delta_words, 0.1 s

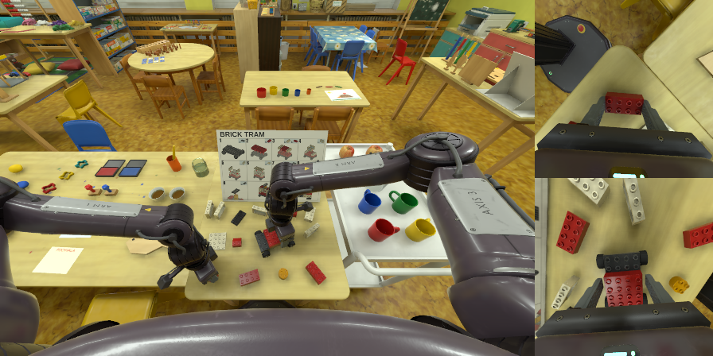R 41 618 256, 0 100 0, 37 0 -93, 75. L -192 649 146, 0 100 0, -64 0 77, 63. Base. Head -1 50. Camera 668, 0 77 64, 100 0 0

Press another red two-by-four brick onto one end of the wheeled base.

R left 1 up 3 L right 1 up 2 away 1 close 10
